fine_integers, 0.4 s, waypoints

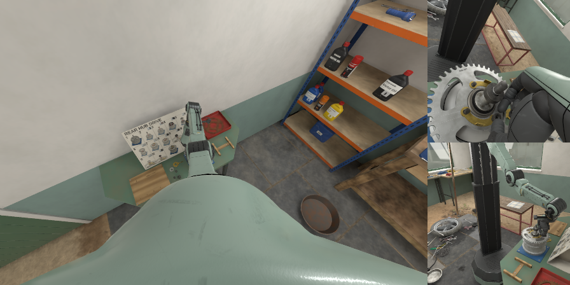R 608 107 144, 8 -2 -100, -91 41 -9, 5, tips 22 39 129, 24 73 130, 8 52 87, -13 48 78. Base. Head -3 58. Camera 99 -3 992, 53 -3 -85, -5 -100 0
60779,10656,14364,-16723,25901,-1023,468,2210,3901,12873,2395,7347,13038,796,5211,8746,-1321,4832,7819,0,0,0,-547,10132

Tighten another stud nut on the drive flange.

60799,10638,14374,-16705,25975,-1138,216,2210,4197,12875,2396,7100,13038,796,5210,8936,-1321,4843,7963,4,0,2,-544,10130
